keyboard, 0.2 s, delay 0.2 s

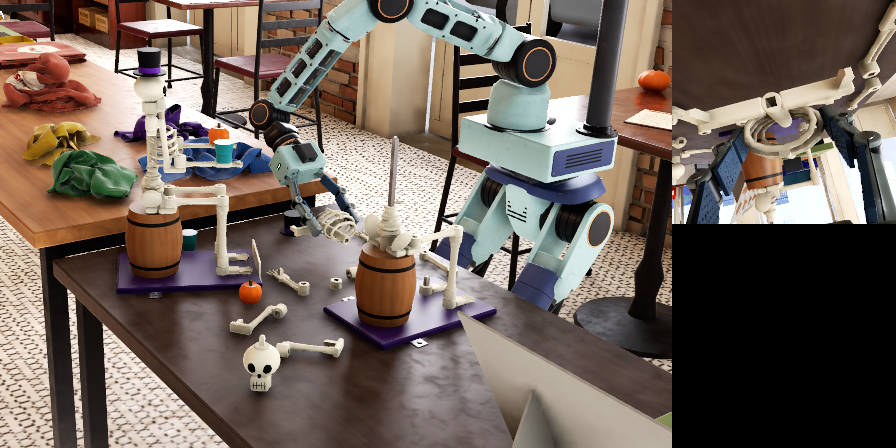R 23 664 1751, 51 58 -64, 78 0 63, 83. Base. Camera 741, 2 36 93, 100 -4 0

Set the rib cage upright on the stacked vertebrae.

> d18 r41 s21 i6 q10 j8 x4
